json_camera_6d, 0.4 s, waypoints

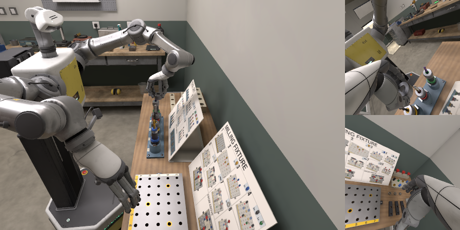R -145 192 511, -1 84 55, 86 28 -42, 104, tips 9 -10 133, 25 112 135, 7 113 135, -11 113 131. L -74 -108 1029, 0 83 56, 93 20 -30, 34, tips 14 -25 134, 25 -75 136, 6 -74 135, -11 -69 131. Base. Camera 735, 0 -84 -55
{"right": {"position": [-0.145, 0.192, 0.511], "rotation": [0.510, -0.468, 0.721, 0.860, 0.284, -0.424], "gripper": 0.104, "thumb": [0.009, -0.010, 0.133], "index": [0.025, 0.112, 0.135], "middle": [0.007, 0.113, 0.135], "ring": [-0.011, 0.113, 0.131]}, "left": {"position": [-0.074, -0.108, 1.029], "rotation": [0.362, -0.521, 0.773, 0.932, 0.205, -0.299], "gripper": 0.034, "thumb": [0.014, -0.025, 0.134], "index": [0.025, -0.075, 0.136], "middle": [0.006, -0.074, 0.135], "ring": [-0.011, -0.069, 0.131]}, "base": [0.000, 0.000, 0.000]}

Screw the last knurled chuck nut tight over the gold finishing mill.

{"right": {"position": [-0.145, 0.192, 0.511], "rotation": [0.510, -0.469, 0.721, 0.860, 0.284, -0.424], "gripper": 0.104, "thumb": [0.009, -0.010, 0.133], "index": [0.025, 0.112, 0.135], "middle": [0.007, 0.113, 0.135], "ring": [-0.011, 0.113, 0.131]}, "left": {"position": [-0.087, -0.020, 0.920], "rotation": [0.037, -0.556, 0.830, 0.999, 0.026, -0.027], "gripper": 0.019, "thumb": [0.015, -0.047, 0.128], "index": [0.023, -0.060, 0.132], "middle": [0.006, -0.067, 0.133], "ring": [-0.011, -0.069, 0.131]}, "base": [0.000, 0.000, 0.000]}
